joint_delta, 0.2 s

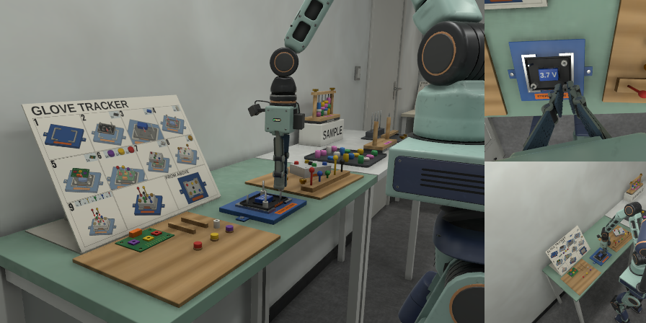R joints 37 34 33 128 -39 29 15, 400 -47 889, 0 0 -100, 22 -98 0, 12. Torso joints 404. Base. Camera -53 812 1147, 54 -82 -22, -83 -55 1

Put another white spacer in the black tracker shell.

R492507491499493494507488 B500500500
